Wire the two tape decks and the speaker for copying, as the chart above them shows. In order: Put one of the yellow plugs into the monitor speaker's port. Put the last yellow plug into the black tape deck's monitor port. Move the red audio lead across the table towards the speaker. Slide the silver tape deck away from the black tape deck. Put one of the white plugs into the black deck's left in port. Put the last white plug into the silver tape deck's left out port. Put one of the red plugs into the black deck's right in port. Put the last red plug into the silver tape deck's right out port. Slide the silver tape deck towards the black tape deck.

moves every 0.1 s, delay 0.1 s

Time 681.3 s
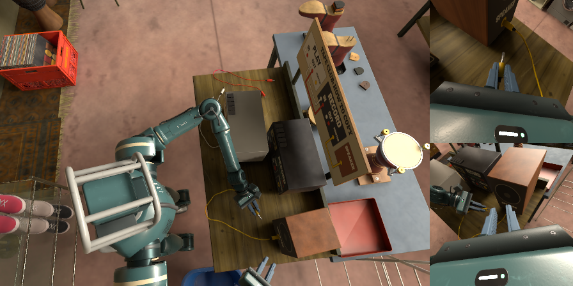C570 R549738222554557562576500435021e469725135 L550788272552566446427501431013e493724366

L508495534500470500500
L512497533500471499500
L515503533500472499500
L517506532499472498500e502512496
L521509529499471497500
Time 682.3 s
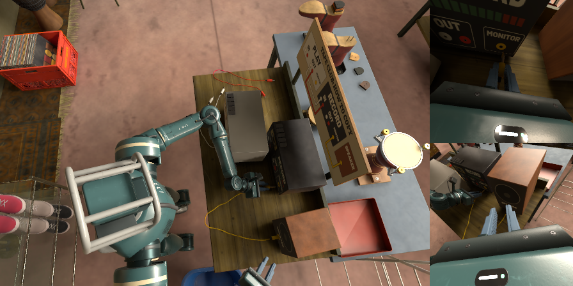C570 R549738222554557562576500435021e470726135 L565792299579560509512500401013e495739361

hold
hold
L500500500
L500500500500500500500
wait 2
L504499502500499500500
L507499504500498499500
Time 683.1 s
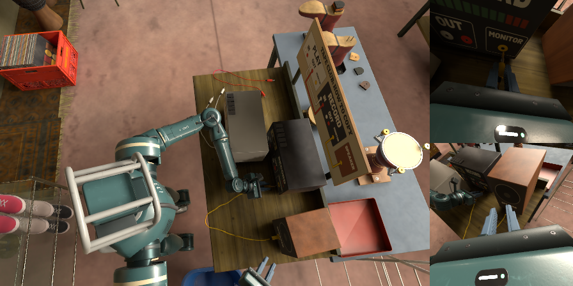C570 R549738222554557562576500435021e470726135 L566792300579560511513500401013e495739361

L507499503
L506500501
L506500501
L506500501
hold
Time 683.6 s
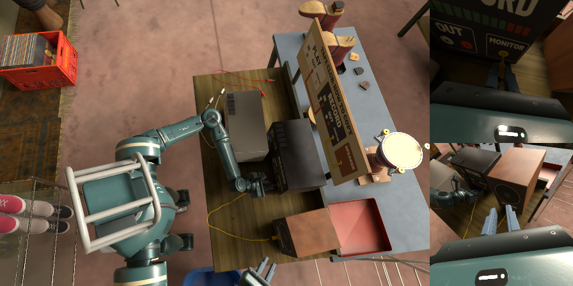C570 R549738222554557562576500435021e470726135 L570792301580559512514500401013e496739360

hold
hold
L504500500e502496498
L508500501
L510500501500500499500
L512499502
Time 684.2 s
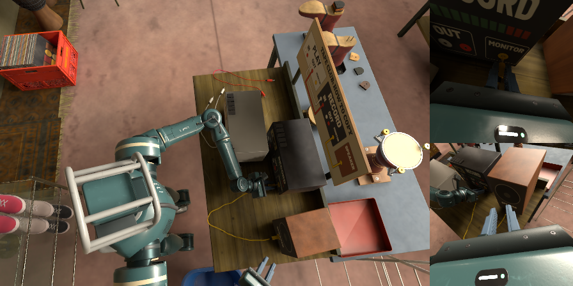C570 R548738222554557562576500435021e470726135 L571792301579560512515500401013e496738359

L513499502
L513499502
L516499502500500498500
L517499503501500497500
L518499504501500496500
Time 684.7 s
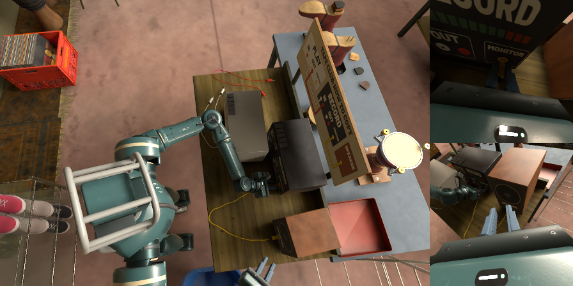C570 R548738222554557562576500435021e470726135 L574792301579560512515500401013e497738358

L520499504
L519499504
L518499503500501499500
L515499503
hold
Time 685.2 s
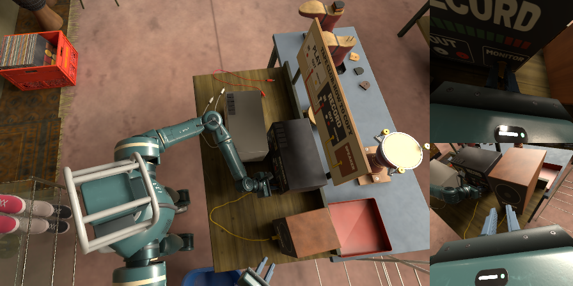C570 R548737222554557562576500435021e470726135 L577792301579560512515500401013e497738357

hold
L516499503501500496500
L518499502501501494500
hold
L518499502500501495500
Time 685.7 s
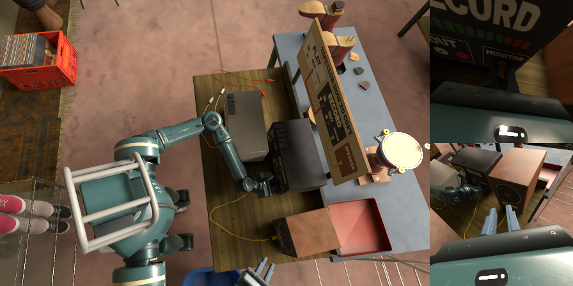C570 R548737222554557562576500435021e470726135 L577792301580559513515501401013e497738356

L518499502500501495500
hold
L517499502
L509499501500501498500
L501500500499501500500
L500500500
L500500500
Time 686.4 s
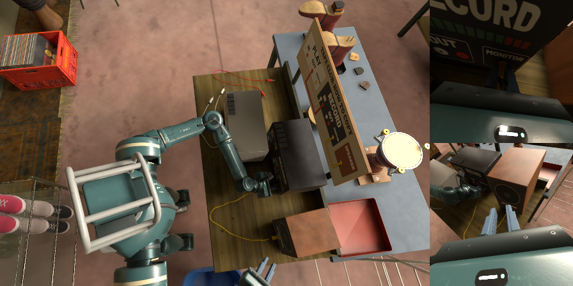C570 R549738222554557562576500435021e470726135 L577792301579560512515500401013e497738357

hold
hold
hold
L500500500500500500510
L501500500500500500509
hold
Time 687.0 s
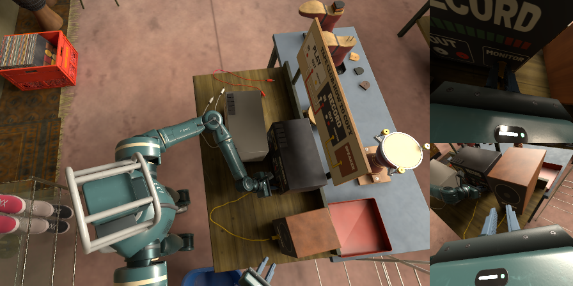C570 R549738222554557562576500435021e470726135 L577792301579560512515500401022e497739357

L500499500
L495493499e500494502
L491485499e500488504
L487478499
L486473501
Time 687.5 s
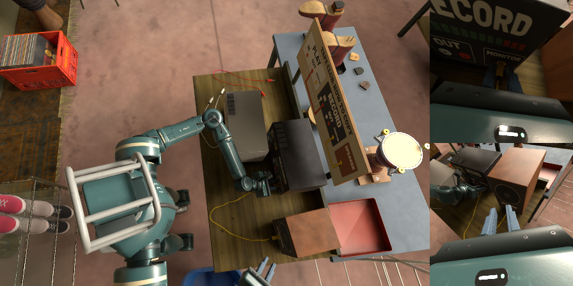C570 R549738222554557562576500435021e470726135 L573786301580560512515500401022e497735359

L486463506501499500500
L487455513501498500508
L489452521500497500500
L491454529500496500500e485473521
L492458536501495501500
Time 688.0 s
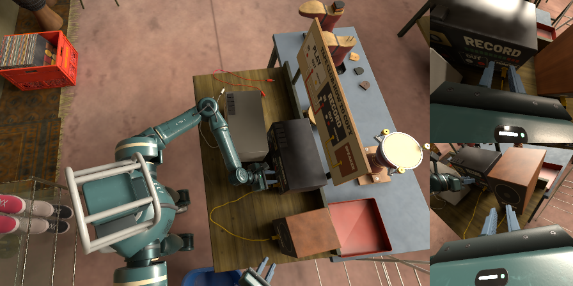C570 R549738222554557562576500435021e470726135 L567764309579559515519500402030e492724368

L491462541501494501500
L490468545500493500500
L489473549500492500500
L487478552500491501500
L486482553501490501500e469492524
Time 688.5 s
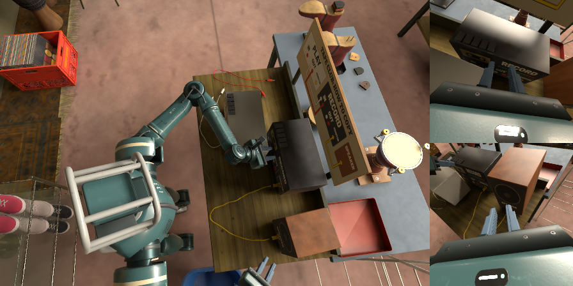C570 R549738222554557562576500435021e469725135 L561748333576560525531500405030e478717382

L484487554501490501500e468494522
L483491555500490501500e466498521
L483494556500490501500
L482497555500490501500
L481498554500489500500
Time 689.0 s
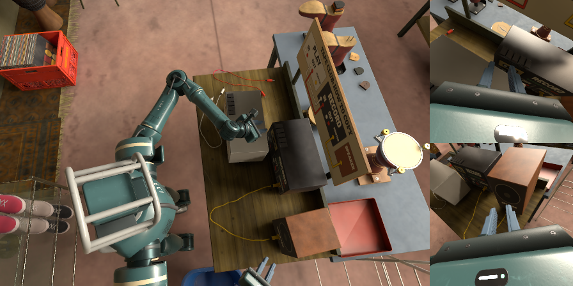C570 R549738222554557562576500435021e470726135 L552743362569561538547501412030e461717393

L481500554500489501500
L480502555500490501500
L480504555500490501500
L479506554500490501500
L480507554500490501500
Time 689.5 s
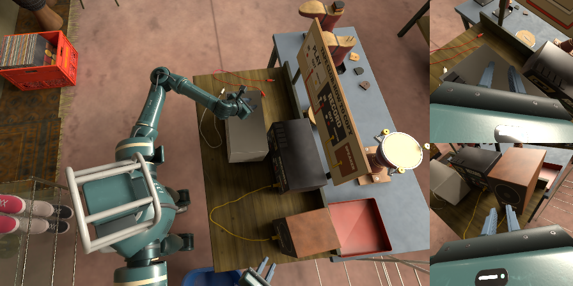C570 R549738222554557562576500435021e470726135 L541745390560563549562502422030e443721398

L479508553500490500500
L479510552499491500500
L478513552499492501500
L478514552499492501500
L478516551499492500500
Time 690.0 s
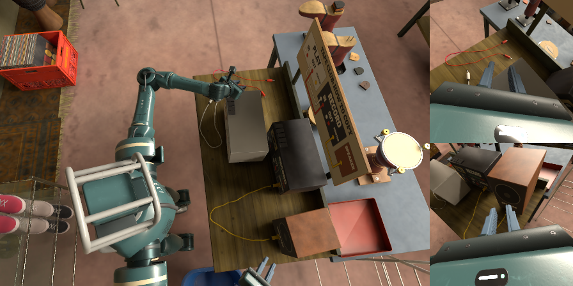C570 R549738222554557562576500435021e470726135 L530751418551564557574502433030e429724400

L478517549499493500500
L477520548500494500500
L477522547500494500500
L477525546499494500500
L478527544499495500500
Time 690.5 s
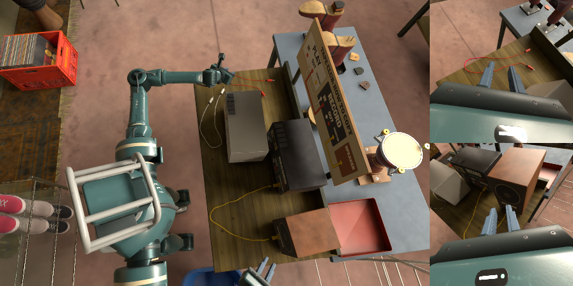C570 R549738222554557562576500435021e470726135 L518761443544565562581501442030e420725399

L478530543499496500500
L478533541499496500500
L479536538
L480539534500498500500
L483542528500498500500
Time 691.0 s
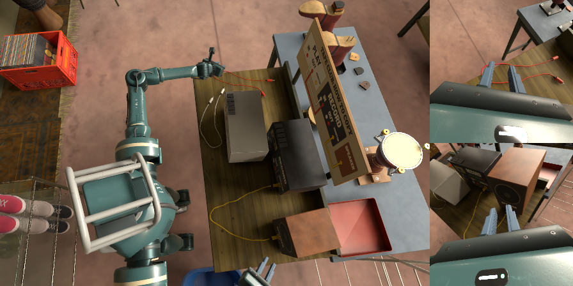C570 R549738222554557562576500435021e470726135 L507779463540565564585500447030e418725399

L486542522
L491534514499499500500
L495524507
L498512502
L500504500
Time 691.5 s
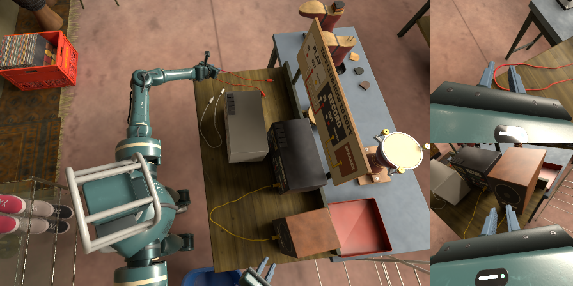C570 R549738222554557562576500435021e470726135 L502794470539566564585500448030e422727399

hold
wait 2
L496506500
L493511501
L493515501
L497515501
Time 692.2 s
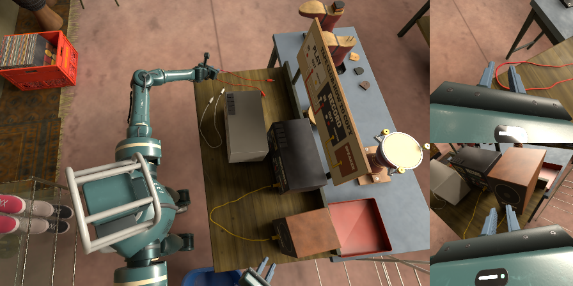C570 R549738222554557562576500435021e470726135 L500797471539566564585500448030e423727399

L499515500
L500513500
L501508499
hold
L500506500499500501470
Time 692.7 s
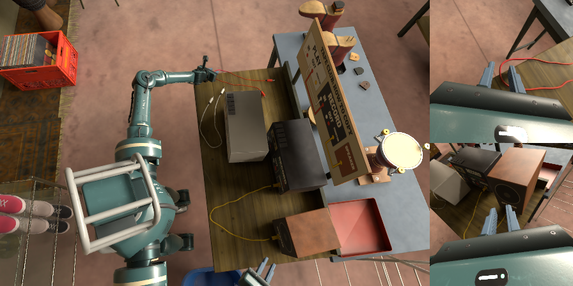C570 R548738221554557562576500435021e470726135 L500801471540565565585499448030e425728399

hold
L500506500
hold
hold
L494507504500499502500
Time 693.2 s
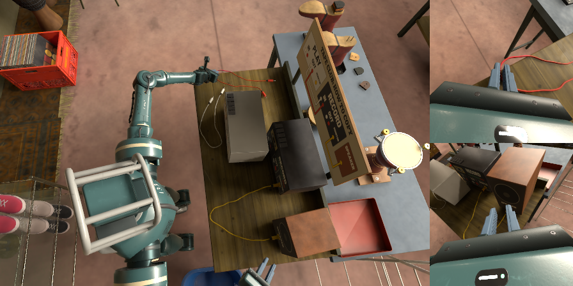C570 R549738221554557562576500435021e470726135 L502801470541565564585498447003e425728399

hold
hold
hold
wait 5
L494498504
L496489503
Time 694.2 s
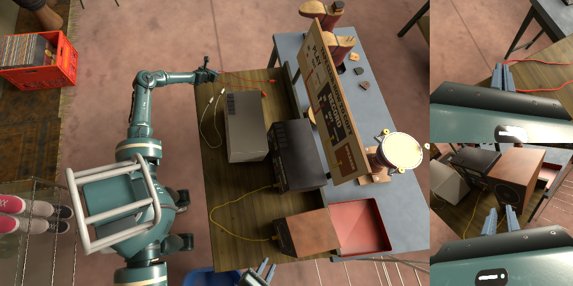C570 R549738221554557562576500435021e470726135 L502801470541565564585498447002e425728399

L505473498500500501500
L513461491501502500500
L516454490501502500500
L516453490501502500500
L517452490500502500500
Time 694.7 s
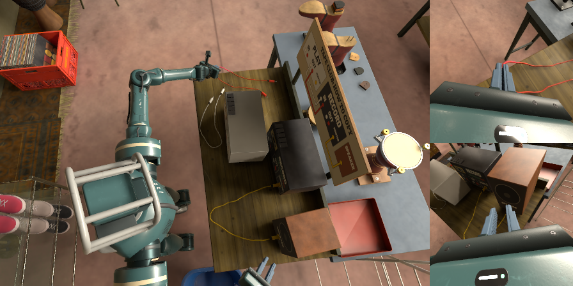C570 R549738222554557562576500435021e470726135 L506785467541565564584500446002e420726399

L517452490500503500500
L517452490
L517453490501502499500
L517453490501502499500
L516453490501502500500
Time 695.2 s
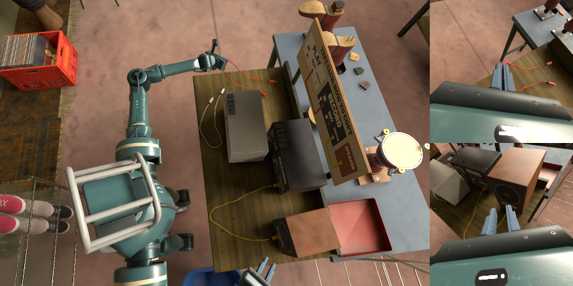C570 R549738222554557562576500435021e470726135 L514760462544565562582500443002e421725399

L516452490501503500500
L516452489
L514452489501502500500
L513452488501503500500
L512452488501504499500
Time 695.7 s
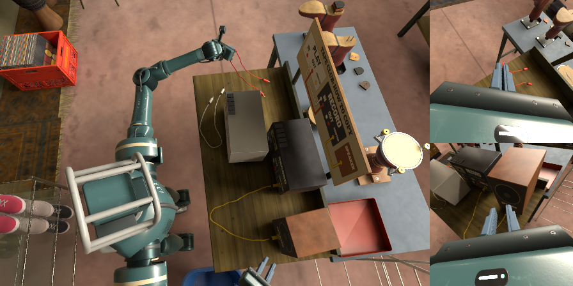C570 R549738222554557562576500435021e470726135 L522735456546564561579501439002e430723400

L511452487501504499500e520489498
L509451486501504500500e521486498
L507450486501504500500e521484497
L506451485501504499500
L505452485501504499500
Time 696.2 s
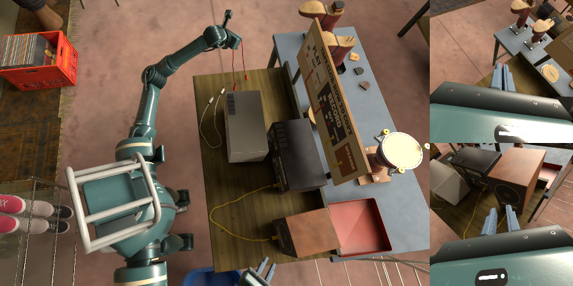C570 R549738222554557562576500435021e470726135 L527710449551564557574500433002e441716398

L505452484501505499500
L504451484501505499500
L504450484501505499500
L504451484501505500500
L504453485501505500500
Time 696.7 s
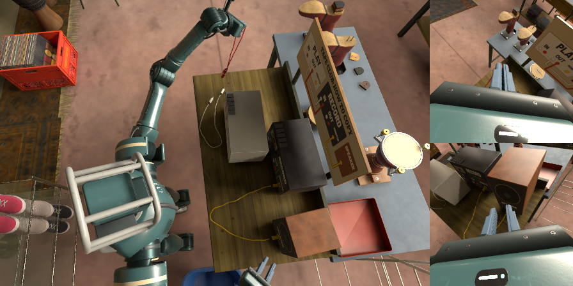C570 R549738222554557562576500435021e470726135 L530685440558562553568500426002e452705393

L503456486501504499500
L502465489500503499500
L502476492500502500500
L501488496
L501496499
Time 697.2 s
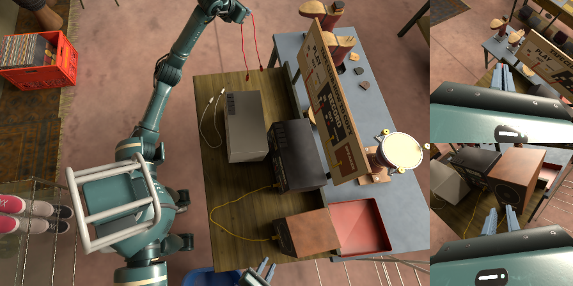C570 R549738222554557562576500435021e470726135 L531667434561562549563500422002e458693387

hold
hold
hold
hold
hold
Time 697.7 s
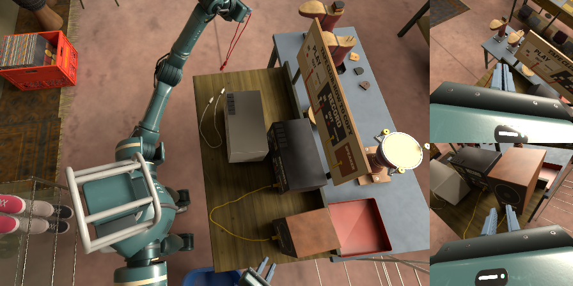C570 R549738222554557562576500435021e470726135 L531667434561562549563500422002e459693387

hold
hold
hold
hold
hold
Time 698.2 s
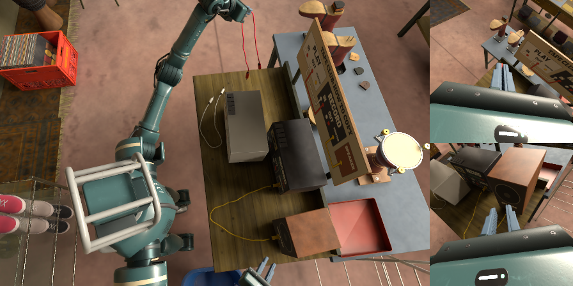C570 R549738222554557562576500435021e470726135 L531667434561562549563500422002e459693387

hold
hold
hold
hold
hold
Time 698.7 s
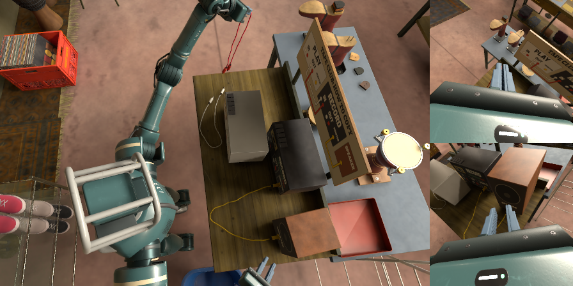C570 R549738222554557562576500435021e470726135 L531667434561562549563500422002e459693387

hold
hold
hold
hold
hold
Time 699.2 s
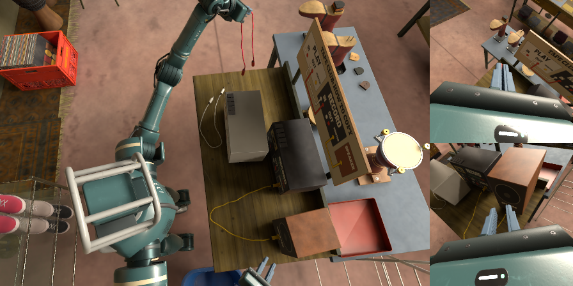C570 R549738222554557562576500435021e470726135 L531667434561562549563500422002e459693387

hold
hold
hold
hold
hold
